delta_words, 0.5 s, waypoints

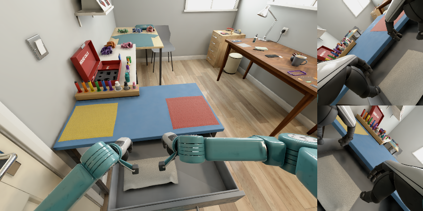R 43 521 284, 0 100 1, -31 0 95, 43, tips 15 18 124, 21 76 125, 4 76 126. L -128 520 260, 0 100 0, -4 0 -100, 44, tips 15 -17 124, 21 -76 125, 4 -76 125. Base. Head -8 42. Camera 1392, 0 67 74, 100 0 0

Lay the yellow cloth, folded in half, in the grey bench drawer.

R left 4 up 5 away 19 cw 2 close 3t500502500i500498500m500497500 L right 0 open 1t500500500i500500500m500500500 B500500500 E499500
